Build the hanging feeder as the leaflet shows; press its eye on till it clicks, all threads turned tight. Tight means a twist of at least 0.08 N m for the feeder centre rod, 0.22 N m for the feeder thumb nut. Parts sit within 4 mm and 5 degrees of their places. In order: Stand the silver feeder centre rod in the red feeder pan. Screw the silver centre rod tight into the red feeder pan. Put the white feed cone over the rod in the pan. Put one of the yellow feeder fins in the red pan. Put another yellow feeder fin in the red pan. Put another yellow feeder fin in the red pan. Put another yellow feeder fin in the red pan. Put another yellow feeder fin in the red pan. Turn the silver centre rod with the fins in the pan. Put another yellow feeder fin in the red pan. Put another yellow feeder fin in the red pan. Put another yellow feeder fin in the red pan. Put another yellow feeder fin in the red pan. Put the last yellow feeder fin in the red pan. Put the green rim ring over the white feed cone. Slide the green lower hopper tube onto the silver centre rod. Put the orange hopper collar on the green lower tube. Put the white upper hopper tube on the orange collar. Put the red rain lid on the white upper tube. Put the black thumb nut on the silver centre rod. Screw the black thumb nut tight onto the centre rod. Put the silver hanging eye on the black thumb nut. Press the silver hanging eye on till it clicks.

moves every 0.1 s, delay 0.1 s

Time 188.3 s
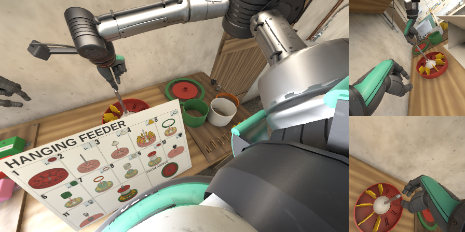C554 R456570341499600504461495592017t515531625i524562625m506563626r490541559l478540554e551514333 L386574316524594522430533437005t515467625i516439626m506456575r490460566l478461560e386543216 E469550

R556503501501473501500l500500504e581514492
R556506500501474501500r500500504l500500502
R554508499501475501500l500500502
R553510500501477500500r500500502
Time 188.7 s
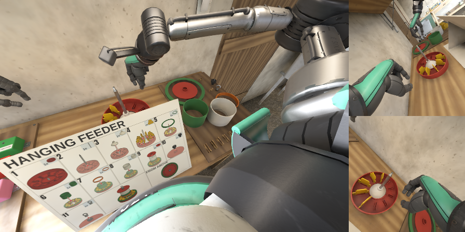C554 R480572341495600505428493569017t515531625i524562626m506562626r490540565l478539558e585522326 L386573315524595522430533437005t515467625i516439626m506456575r490460566l478461560e386543216 E469550

R553513501500479500500
R553516501500482500500
R552518501500485500500
R551520500500487500500
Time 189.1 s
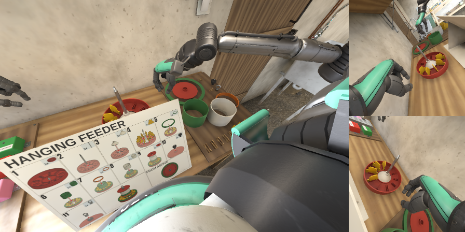C554 R502579341493600504412492547016t515531625i524562626m506562626r490540566l478539559e609533307 L386573315524595522430533437005t515467625i516439626m506456575r490460566l478461560e386543216 E469550

R551521497500488500500
R551519494501487499500e524519449
R551517492501486499500e518517451
R551515491500486500500e513517452
